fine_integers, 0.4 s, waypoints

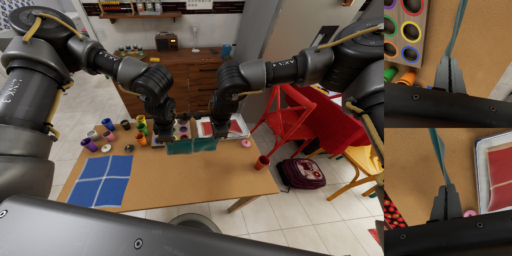R 480 -35 174, 8 2 -100, 96 26 8, 2. L 429 158 174, 7 2 -100, -96 -26 -8, 2. Base. Camera 127 12 635, 64 10 -76, 15 -99 0
48013,-3505,17426,18822,24505,981,205,42871,15793,17364,-24442,18749,-731,195,0,0,0

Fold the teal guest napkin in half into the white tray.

52452,-10321,17589,18511,24128,1824,0,47281,8977,17535,-24005,18409,-1426,0,-9,0,-4
